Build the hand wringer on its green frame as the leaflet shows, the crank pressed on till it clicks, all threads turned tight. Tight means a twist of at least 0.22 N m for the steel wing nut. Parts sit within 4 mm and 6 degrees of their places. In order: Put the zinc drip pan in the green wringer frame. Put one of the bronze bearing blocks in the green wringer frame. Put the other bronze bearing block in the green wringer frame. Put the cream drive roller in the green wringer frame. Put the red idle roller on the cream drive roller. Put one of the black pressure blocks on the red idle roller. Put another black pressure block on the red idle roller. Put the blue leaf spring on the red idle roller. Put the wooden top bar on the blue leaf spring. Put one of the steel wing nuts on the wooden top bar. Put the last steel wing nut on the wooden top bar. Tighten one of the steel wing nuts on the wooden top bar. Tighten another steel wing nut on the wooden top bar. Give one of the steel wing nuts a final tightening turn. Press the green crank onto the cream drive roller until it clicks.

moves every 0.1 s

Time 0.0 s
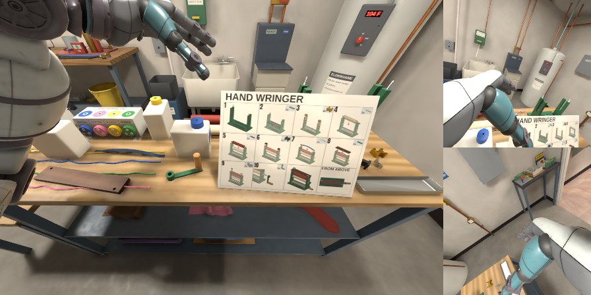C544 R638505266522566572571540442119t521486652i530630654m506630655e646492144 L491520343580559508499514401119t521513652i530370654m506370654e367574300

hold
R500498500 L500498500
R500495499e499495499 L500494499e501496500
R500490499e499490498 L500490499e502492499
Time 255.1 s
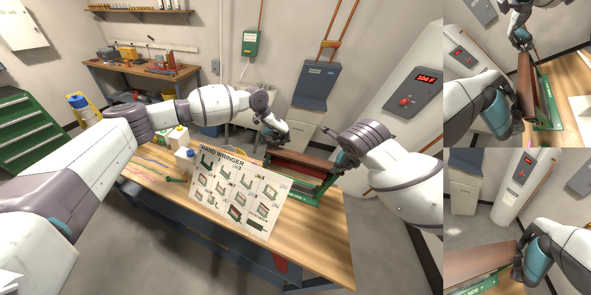C544 R623621345500600500592500538010t524537634i526580635m508554593e654603241 L560621383500600501401500512011t524464633i526419635m509446593e433567346

L500500500500540500500i500502500
L501500500500544501500e546499502
L501500500500548501500
L501500500500550501500
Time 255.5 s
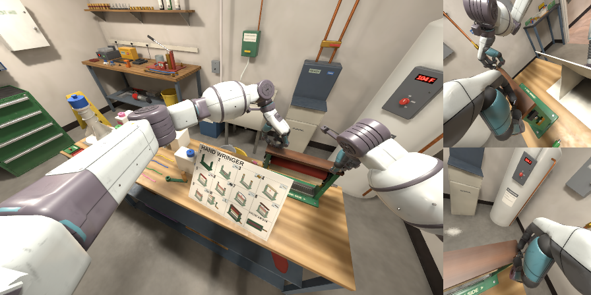C544 R623621345500600500592500538010t524537633i526580635m508554593e654603241 L561621383501600500428501570011t524464633i526420635m509446593e451569347

Rt501500499 L500500500501550501500e564484497
L500500501502550502500
Rt500501499 L500499501502546502500e558477492
L500500500501529502500t500500501
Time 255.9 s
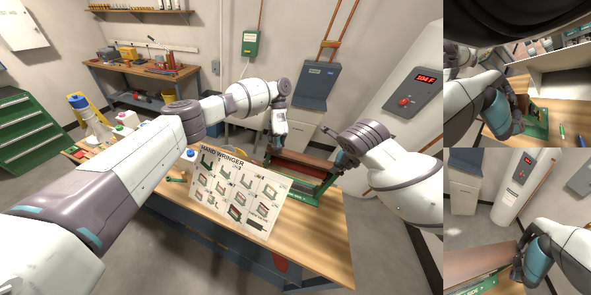C543 R623622346500600500592500538010t524536633i526580635m508554593e653603241 L561622383503600500493500600011t525464633i526420635m509446593e476563345

R500500500t500501500 Lt499500501i500502499
L498501502501502502500i500501499
hold
L500500501
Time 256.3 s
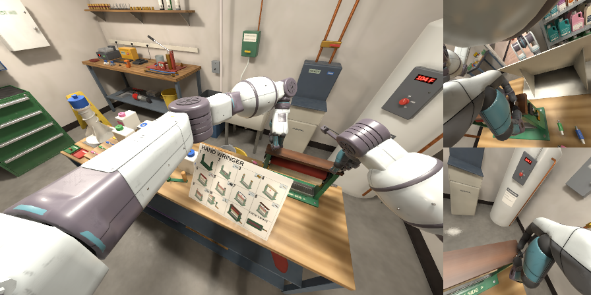C544 R623622345500600500593500538010t524537633i526580635m508554593e654603241 L561621383501600500503500600011t524464634i526420635m509446593e480561344

R500498500500499500500t500498500i499502500 L500498501500498501500t500502499i499498500
R500487500500492500500t500497500i499503500 L500487501500491501500i499497500
R500477501500482500500t500497501 L499478501500482500500t500502500i499496500e477492508
R500482500500466501500 L499482500500466499500e457498510
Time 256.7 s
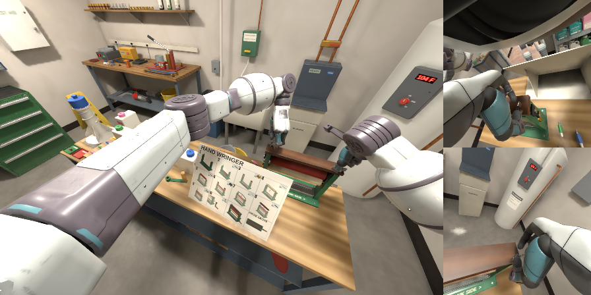C544 R623616345500600500587500550014t524534633i526583635m508554593e656599239 L560616383500600501489500599014t524466633i526417635m509446593e475559345

R499494499500452501500 L498495499500452499500i500499500e440510509
R500499498501446501500 L498499499499446499500t500501500i500501500e432514506
R500499499502447502500 L499499499499447499500
R500500500502452502500e518451465 L500501500499452498500e441505500
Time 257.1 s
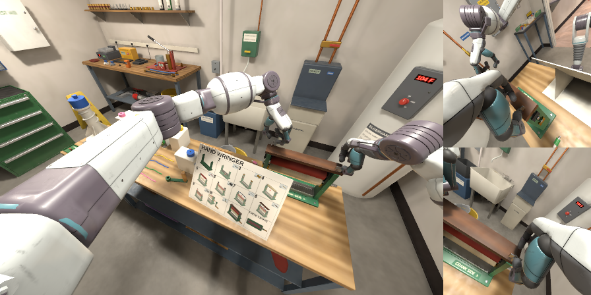C543 R623615346501600499529501596015t524534634i526583635m508554593e667581220 L560615384498600501424498566015t524467633i526417635m509446593e450562348

R501499500501458502500 L500501500500458498500e449493500
R502500501501461502500t500502500i500498500 L499501500500461498500t500498500i500501500e457483500
R501500501501464502500i500499500e504485497 L500500500500464498500t500499500m500500499e466476499
R501500500501467502500t501505498i501495498m500500497 L500501500500467498500t501494498i501505498m500500497
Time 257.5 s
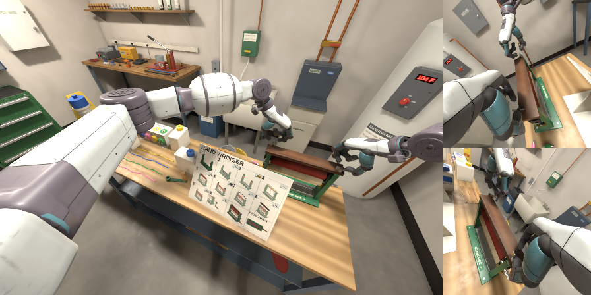C544 R623615345501600500470501596013t524535634i526582635m508554593e670569214 L560614383499600500401499512013t524466633i526418635m509446593e433555348

R501500500500468501500t500500499i500499500m500500499 L500501499500468498500t500498500i500502500m499500500e481476499
R501502500500469501500t500503499i500496499m500500499e497512516 L499502499500468499500t500497499i500503499m500500499
R500500501500469501500t500498501i500501501m500500502 L499500500500469499500t500502501i500499501m500500501e491494499
R501500501500469501500t500500501i500499500m500500501 L500500500500470499500t500501500i500501500e495518498
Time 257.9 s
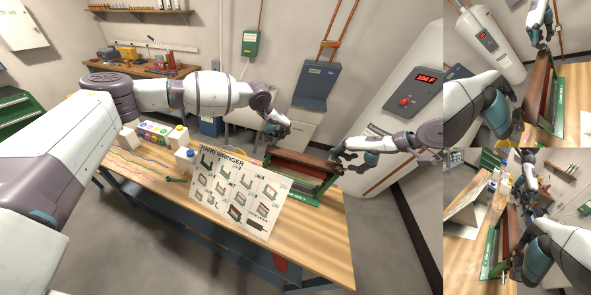C543 R623614345500600501430499572009t525537633i526579634m508554592e669573220 L560614383500600500406500465009t524463632i526421634m509446592e427547347

R500502500499468501500i500501501 L500503499500469500500t500502501i500499501m500500501e500533498
R500501501499464500500 L500501501501464500500t500500501e507532498
R500500501499460499500 L501500501501460500500
R500500501499456499500 L501500500501456500500
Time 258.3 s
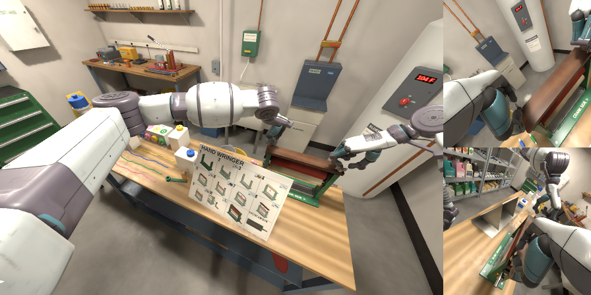C544 R623614345500600501404499527010t525537633i526580635m508554593e665582234 L560614383501600499437500423011t524464634i526420635m509446593e429559347

R500501500499451500500 L501501499501451501500
R500501501499451500500 L501501499500451501500e544504503
R500500501499460499500 L501500500500460502500
R499500501499469498500e490495531 L500500499501469502500
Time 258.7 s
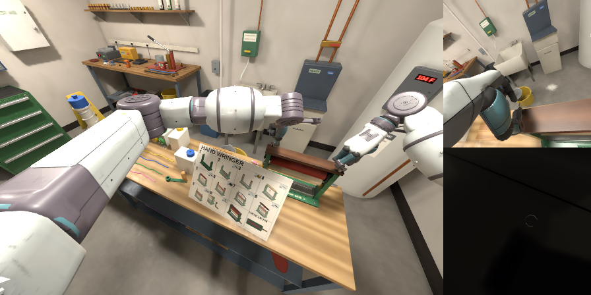C544 R623615345498600502408499461010t525537633i526580635m508554593e657587254 L560614383502600500499500400010t524464634i526420635m509446593e444561348

R498500500499472498500e500477523 L499502498501473502500
R499502499499475499500e507463517 L499503498500476502500
R501513499499485499500e507469507 L500514499500485502500
R501524499499500499500e507483497 L501524500500500501500
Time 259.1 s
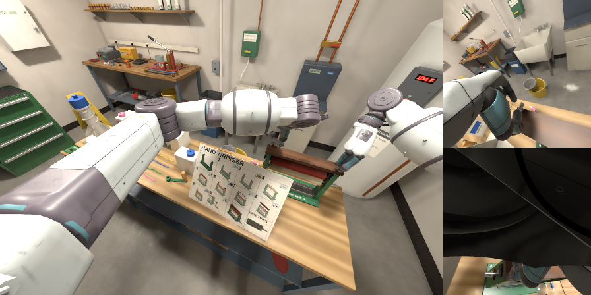C543 R623617346500600501427500432010t525537633i526580635m508554593e659575261 L560617383501600501532500405010t524464634i526420635m509446593e455564348

R500518500499524500500e511491481 L501519500500523501500e478511499
R499505500500543500500e516493464 L499506500500542501500e458501500
R499497499501551500500e518490453 L499497499501551500500e450491500
R499498498501551501500 L499498498500552499500
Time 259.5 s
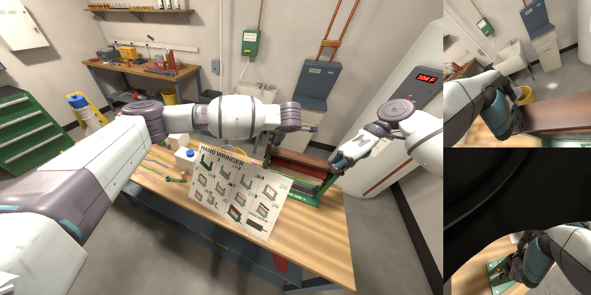C544 R623622345501600499403501478010t525537633i526580635m508554593e664571248 L560622383499600501481500402011t524464634i526418636m509446593e441565347

R500499498501549501500 L499499498500549499500e459494497
R500499499501546501500 L500499499499545499500i500503499
R500499500501541501500 L500499500499541498500
R499499499501536501500 L500500500499537498500i500503499e485492499
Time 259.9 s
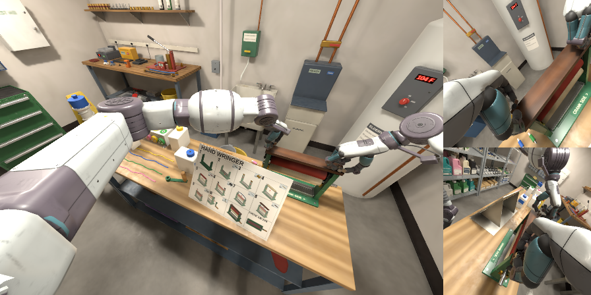C544 R623622345501600499410501543010t524536633i526580635m508554593e670565230 L560622383499600501424500435011t524464634i526419636m509446593e428562346

R499499499502533501500 L499499499500534499500e493479502
R499498499502532501500 L500498499500532499500t500500499i500502499e499477503
R499499499501532501500 L500499500499532499500
R499499500501532500500 L500499500499532499500
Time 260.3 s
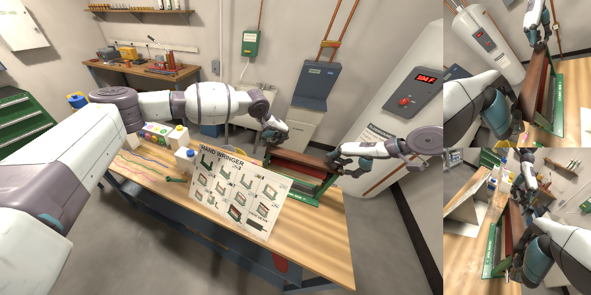C543 R623622345500600499440501580010t524536633i526580635m508554593e672558219 L560622383500600501402500479010t524464633i526420635m509446593e427556347

R498499501501532500500t501501499 L500499500499532499500e514513501
R498498501501533500500 L500499500500532500500
R499498500501533499500 L500499500500532500500i500502500
R499499500501533499500t502501500 L500500499500532500500
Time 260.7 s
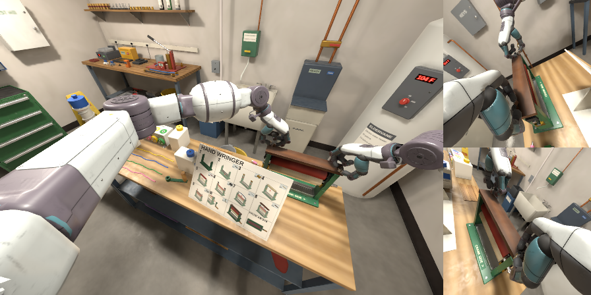C544 R623622345500600499484501599011t524536633i526580635m508554593e672555215 L560621383501600501403501526010t524464633i526420635m509446593e435562347

R498498501501535500500e500502508 L500500500500534500500e535506501
R498498501501536500500 L500500501500536501500
R499498501500539499500 L500500501501539501500
R499499501500545499500 L500502500501544501500e556493499
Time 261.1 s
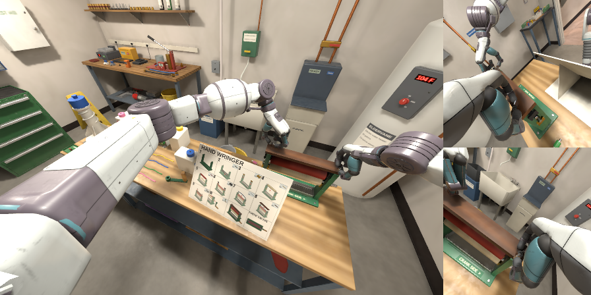C543 R623622345499600499537501593010t524536633i526580635m508554593e672559220 L561621383502600500431501572010t524464633i526420636m509446593e452565348

R499498502500550498500 L500501501501549502500i500501499
R499498503500552498500 L500500502501551502500
R499499503499546498500e484531551 L500501501501545502500e557482491
R499498502499527498500t501502499 L500499501501526502500
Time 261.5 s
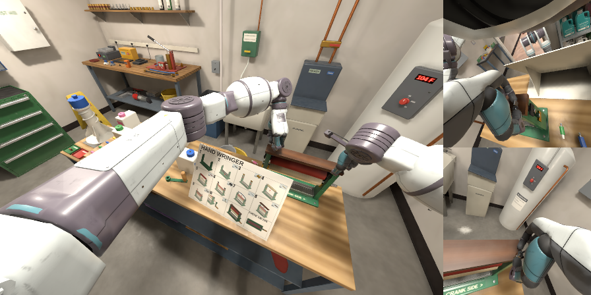C544 R623622345498600500589501546011t525536633i526580635m508554593e667572239 L560622383502600499495501600010t525464633i526420635m509446593e476560345

hold
Lt499500501
Rt500502500
hold
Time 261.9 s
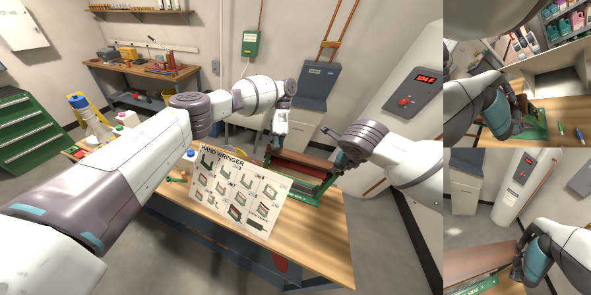C543 R623621345500600500592500539010t525537633i526580635m508554593e666573242 L561621383501600500502500600011t524464634i526420635m509446593e480558345

hold
R500500501 L500501502i500501500
L499502502t500500499i500501500
R500500501 Li500501500
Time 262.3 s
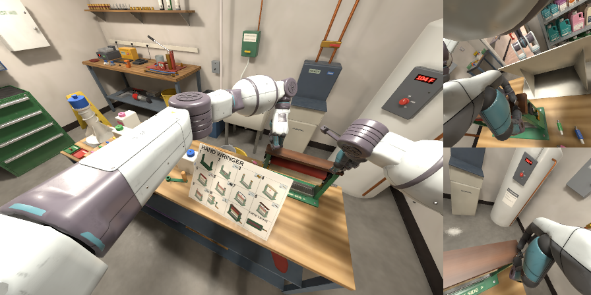C543 R623621346500600500592500539009t524537633i526580635m508554593e666573242 L561622383501600500502500600010t524464634i526420635m509446593e480558345

Rt500500499
Li500501500
Rt500499500i500501500 L500500501t500501500i500499500
R500491501500495500500t500497500i499503500 L500491501500495500500t500503501i499497500
R500479501500486500500t500496500 L500479501500486500500i499497500
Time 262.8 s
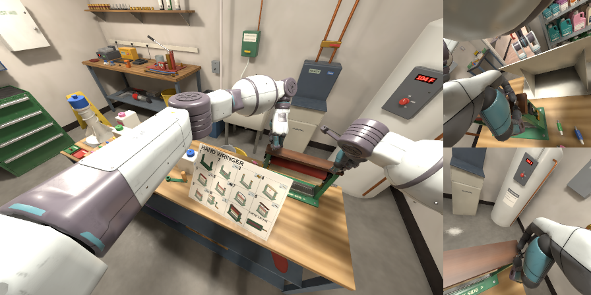C544 R623620345500600500591500541011t524535633i526581635m508554593e666572242 L560621383500600500499500600012t524465633i526418635m509446593e479558345

R499479500500471501500 L499479500500471500500t500502500e463494509
R499491498500455501500t500499500i500501500 L498491499500455499500i500499500e443503511
R499499498501449501500 L498500498499449499500e434509508
R500499499501451501500 L499499499499451498500
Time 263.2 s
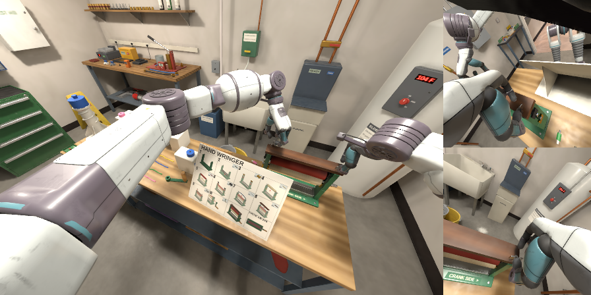C543 R622615346501600499553501585015t524533633i526583635m508554593e671561226 L560615384499600501444498583015t524467633i525416635m509446593e459557348

R501499500501455502500 L500499500499455498500e442502502
R502501500501460502500 L500501501499459498500
R502501500501463502500 L500500500500463498500e458487499
R501500500501465502500t500502501i500498500 L500500499500466498500t500498500i500502500e465476498
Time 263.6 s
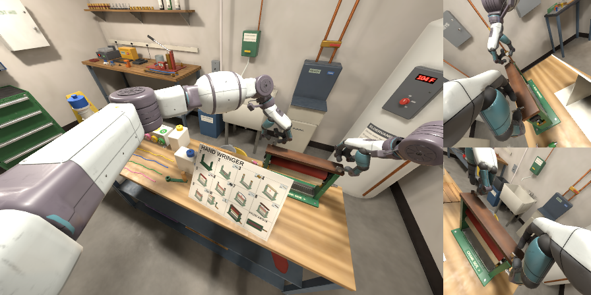C544 R623615345501600499494501600015t524533633i526583635m508554593e673554216 L560615383499600500406499535015t524467633i526416635m509446593e438555348

R501499500501468502500t500501500i500498499 L500499499500468498500i500502499e473469499
R500501500500469502500t501506499i501494498m500500498 L499502499500469498500t501494498i501506498m500500497
R500501501500470501500t500502500i500498500m500501500 L499502500500469499500t500498500i500502500m500499500
R500500501500470501500t500503499i500497499m500500499 L500500501500470499500t500498499i500503499m500500499e492467498
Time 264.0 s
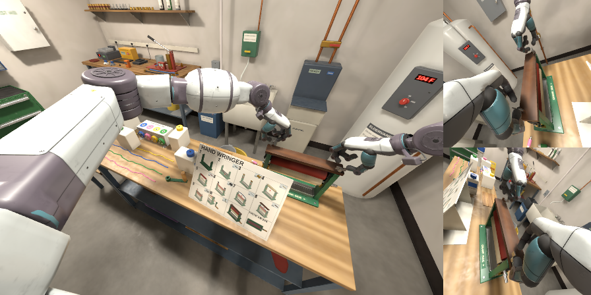C543 R623614345501600500449500586009t525537633i526579634m508554592e672555217 L560615383500600500401500488009t524462632i526421634m509446591e429542348

R501500500500471501500t500497501i500501501m500500501 L500500500500472499500t500502501i500499501m500500502
R501500500500472501500t500499500i500499500 L500501499500473500500t500499500i500503500m500501500e498489499
R500501500499473501500i500501501m500500501 L500502498500472500500t500501501i500499501m500500501e498513500
R499501501499470500500 L500501499501469500500e499530501
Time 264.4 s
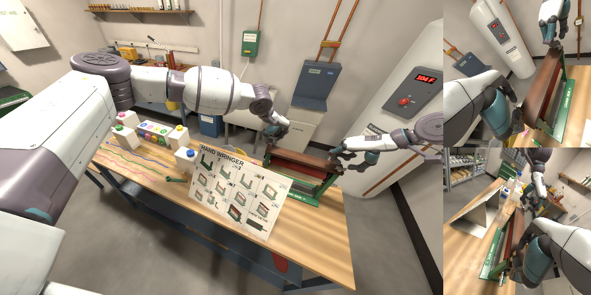C543 R623615346500600501418499558010t524536633i526579635m508554592e671560225 L560615383500600499414500449008t524463633i526422635m509446592e428537348

R500500502499463500500 L500499502501464500500e505543501
R500501501499458500500e490517542 L500501502500459500500e516539502
R500501501499454500500 L500501501501453500500
R501499501499450499500 L502499499501449501500
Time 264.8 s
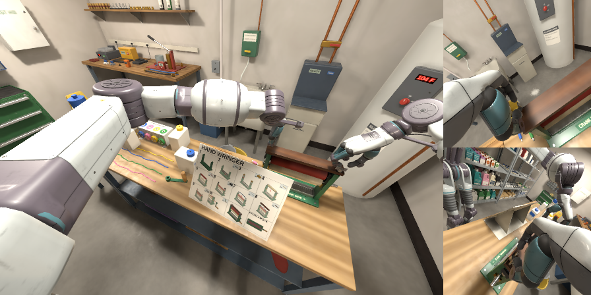C544 R623615345499600501400499500010t524536633i526580635m508554593e668567241 L560615383502600499459500409010t524463633i526420635m509446593e434551348

R501501500499447499500e481512554 L501500499500446502500e552504503
R500501500499446499500 L501501499500446502500
R499509501499461499500e486500535 L501509499501461502500
R499522501498483498500e494497516 L500523499
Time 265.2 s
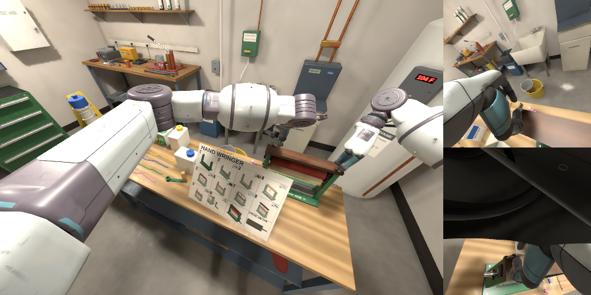C544 R622617346498600501424499435010t524536633i526580635m508554593e660570259 L560616384502600500529499404010t524463633i526420635m509446593e453555349

R500520499498512498500e504498493 L499521499500512502500
R498509498499536499500e512497472 L499510498500536501500
R499499498500549499500e517492457 L499499499501548500500e452497499
R500497498500552500500 L499497498501552500500
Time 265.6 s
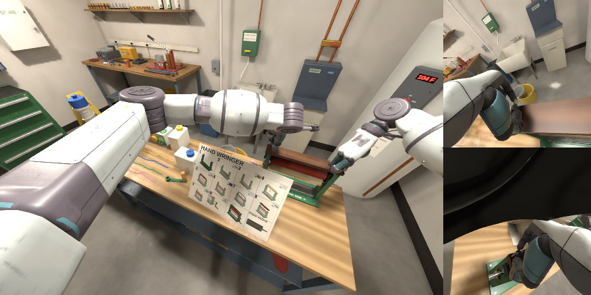C544 R622622346501600500405501470010t524536633i526580635m508554593e664568250 L560622384500600500489500401011t524463633i526419636m509446593e443556348

R500501498500549501500 L499501498500550499500e457498497
R500500500501545501500 L500500499499545499500
R500500500501542501500 L500500500499542499500i500502499e475490498
R500499499501537501500 L500500499499537499500i500503499e486475500
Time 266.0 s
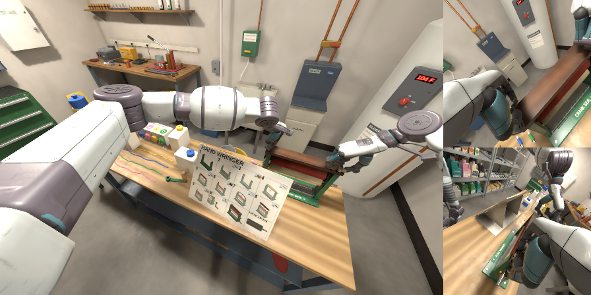C544 R623622346501600499407501537011t524536633i526580635m508554593e670563232 L560622383499600500429500430011t524464633i526419635m509446593e429553347

R499499498501533501500 L499499499499533499500e495465501
R499499499502531501500t501501501 L499498500500531499500e499472500
R499500499501530500500 L500498500500530499500e501492500
R499500499501529500500 L500498500499529499500
